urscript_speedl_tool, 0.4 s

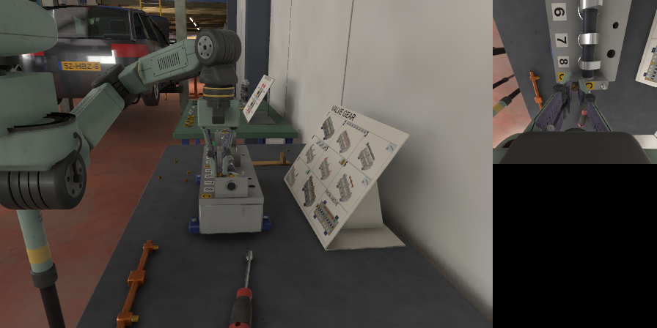R -55 240 673, 0 100 0, 100 0 6, 9. Base. Camera 418, 1 33 94, 100 -2 0

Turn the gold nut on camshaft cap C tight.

speedl(in_tool([-0.006, 0.011, 0.000, -0.01, 0.01, 2.17]), a=5)
rq_move(254)
set_base([0.000, 0.000, 0.000])
